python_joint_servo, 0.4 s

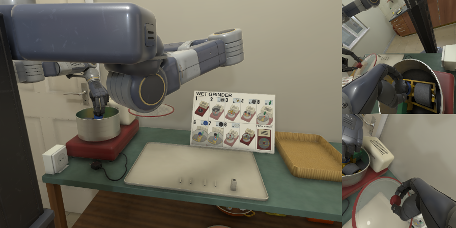R joints 37 104 -96 91 77 -57 47, 575 -105 275, 0 0 -100, 96 27 0, 23, tips 18 28 124, 24 67 125, 5 66 124, -10 43 56, -22 42 51. L joints 16 86 -85 26 117 -106 -117, 574 162 204, 0 -1 -100, 65 76 -1, 35, tips 16 -22 125, 25 -72 126, 7 -71 126, -10 -43 56, -22 -41 51. Torso joints 645. Base. Camera -365 -366 542, 93 17 -32, 18 -98 1
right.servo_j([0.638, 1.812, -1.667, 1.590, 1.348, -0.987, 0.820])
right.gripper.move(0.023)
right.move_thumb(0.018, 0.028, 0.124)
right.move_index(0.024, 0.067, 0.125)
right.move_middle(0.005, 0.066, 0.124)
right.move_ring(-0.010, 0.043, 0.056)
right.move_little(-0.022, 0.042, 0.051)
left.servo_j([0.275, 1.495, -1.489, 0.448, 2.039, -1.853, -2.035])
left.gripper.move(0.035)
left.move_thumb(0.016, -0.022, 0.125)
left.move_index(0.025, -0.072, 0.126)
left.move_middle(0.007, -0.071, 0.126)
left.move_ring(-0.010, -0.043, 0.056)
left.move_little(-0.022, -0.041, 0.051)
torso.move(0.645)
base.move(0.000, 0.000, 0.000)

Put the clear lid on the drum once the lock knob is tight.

right.gripper.move(0.009)
right.move_thumb(0.019, 0.049, 0.117)
right.move_index(0.022, 0.052, 0.121)
right.move_middle(0.006, 0.056, 0.120)
right.move_little(-0.021, 0.042, 0.052)
left.servo_j([0.275, 1.498, -1.488, 0.447, 2.039, -1.854, -2.035])
left.gripper.move(0.049)
left.move_thumb(0.016, -0.012, 0.123)
left.move_index(0.023, -0.081, 0.125)
left.move_middle(0.007, -0.080, 0.125)
left.move_ring(-0.010, -0.042, 0.058)
left.move_little(-0.022, -0.041, 0.053)
